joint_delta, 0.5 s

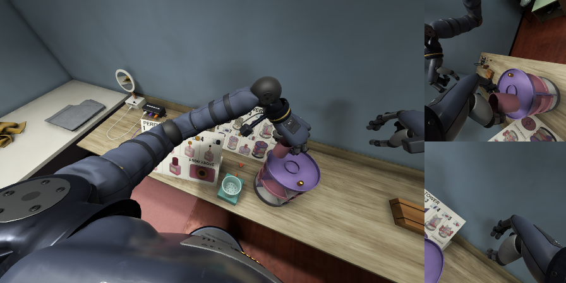R joints 19 61 1 129 47 -70 31, 528 -330 441, 42 4 -91, 90 8 42, 29, tips 15 25 124, 23 68 125, 7 69 126, -10 40 66, -21 39 59. L joints 60 9 -54 99 71 -79 -51, 470 -117 364, 37 -18 -91, 46 89 1, 44, tips 15 -13 124, 24 -71 125, 6 -71 125, -10 -43 56, -22 -42 51. Torso joints 831. Base. Head 20 53. Camera 120 25 755, 57 20 -80, 34 -94 0

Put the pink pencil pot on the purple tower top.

R502500498501500499501501t500500500i500501500m500500500r500500500l500500500 L502401462350521536361486t501485498i499508498m500507498r500500500l501500500 B500500500
